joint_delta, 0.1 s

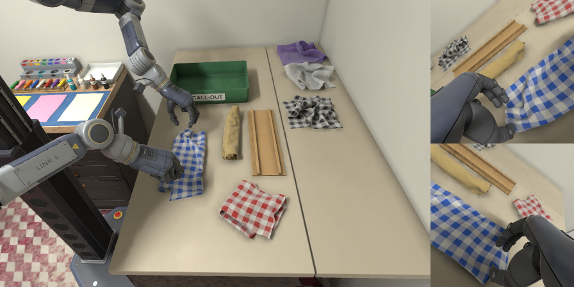R joints 73 47 -123 113 9 -58 64, 404 -127 64, 0 13 -99, 100 7 1, 32, tips 15 23 124, 23 70 125, 6 71 125, -10 40 66, -22 39 59. L joints 54 60 -122 108 14 -54 79, 426 104 61, -1 -11 -99, -99 14 0, 33, tips 15 -23 124, 24 -71 125, 6 -71 125, -10 -40 66, -21 -39 60. Torso joints 783. Base. Camera 602 -599 641, -8 71 -70, 100 4 -7

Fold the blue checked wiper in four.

R508474476507449476523501t500500500i500500500m500499500r500500500l500499500 L497499500498500497499501t500500500i500500500m500500500l500500500 B500500500
